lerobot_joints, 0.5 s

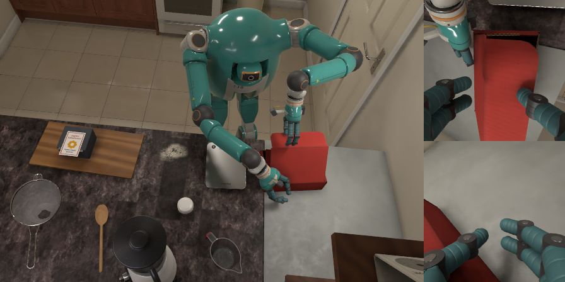R joints 78 19 -26 53 63 -65 86, 707 17 60, 41 59 -69, 61 -74 -27, 13, tips 0 -16 145, 12 15 147, -12 15 147. L joints 116 45 -71 88 90 -91 62, 544 41 230, 36 -3 -93, -92 13 -37, 51, tips 0 34 146, 12 -34 147, -12 -34 146. Torso joints 467. Base. Camera 1173 -420 1317, -51 13 -85, 19 98 4
{"right_j1.pos": 78.1, "right_j2.pos": 19.5, "right_j3.pos": -25.8, "right_j4.pos": 53.2, "right_j5.pos": 62.6, "right_j6.pos": -64.6, "right_j7.pos": 85.6, "right_grip.pos": 10, "right_thumb_x.pos": 0.0, "right_thumb_y.pos": -15.5, "right_thumb_z.pos": 145.5, "right_index_x.pos": 11.5, "right_index_y.pos": 14.6, "right_index_z.pos": 146.6, "right_middle_x.pos": -11.5, "right_middle_y.pos": 14.7, "right_middle_z.pos": 146.6, "left_j1.pos": 116.5, "left_j2.pos": 45.3, "left_j3.pos": -71.3, "left_j4.pos": 88.3, "left_j5.pos": 90.0, "left_j6.pos": -90.6, "left_j7.pos": 61.6, "left_grip.pos": 41, "left_thumb_x.pos": 0.0, "left_thumb_y.pos": 34.5, "left_thumb_z.pos": 145.7, "left_index_x.pos": 11.5, "left_index_y.pos": -33.9, "left_index_z.pos": 146.8, "left_middle_x.pos": -11.5, "left_middle_y.pos": -33.7, "left_middle_z.pos": 146.4, "t1.pos": 466.9, "forward.pos": 0.0, "left.pos": 0.0, "turn_left.pos": 0.0}

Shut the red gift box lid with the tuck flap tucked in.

{"right_j1.pos": 77.3, "right_j2.pos": 19.7, "right_j3.pos": -25.9, "right_j4.pos": 54.7, "right_j5.pos": 62.2, "right_j6.pos": -64.6, "right_j7.pos": 86.4, "right_grip.pos": 11, "right_thumb_x.pos": 0.0, "right_thumb_y.pos": -15.8, "right_thumb_z.pos": 145.6, "right_index_x.pos": 11.5, "right_index_y.pos": 15.0, "right_index_z.pos": 146.9, "right_middle_x.pos": -11.5, "right_middle_y.pos": 15.1, "right_middle_z.pos": 146.8, "left_j1.pos": 113.4, "left_j2.pos": 46.4, "left_j3.pos": -71.9, "left_j4.pos": 93.9, "left_j5.pos": 87.8, "left_j6.pos": -88.5, "left_j7.pos": 65.3, "left_grip.pos": 41, "left_thumb_x.pos": 0.0, "left_thumb_y.pos": 35.0, "left_thumb_z.pos": 145.8, "left_index_x.pos": 11.5, "left_index_y.pos": -34.0, "left_index_z.pos": 146.7, "left_middle_x.pos": -11.5, "left_middle_y.pos": -33.7, "left_middle_z.pos": 146.4, "t1.pos": 466.9, "forward.pos": 0.0, "left.pos": -0.1, "turn_left.pos": 0.0}
